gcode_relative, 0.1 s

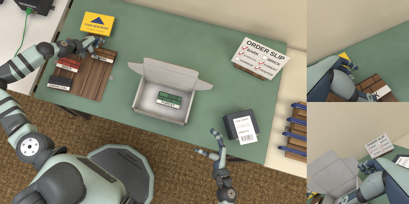R 430 -261 213, 15 98 -12, 98 -16 -8, 81, tips 13 -10 103, 18 89 104, 3 90 105, -11 90 102. L 547 347 74, 16 -51 -84, -96 -28 -1, 47, tips 13 1 104, 13 -80 105, 5 -37 62, -8 -34 55. Base. Camera 258 -157 1190, 19 14 -97, 56 -83 -1

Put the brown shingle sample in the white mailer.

T2 G91 G1 X-0.4 Y0.5 Z-11.9 A0.0 B0.0 C-0.3 S46.8
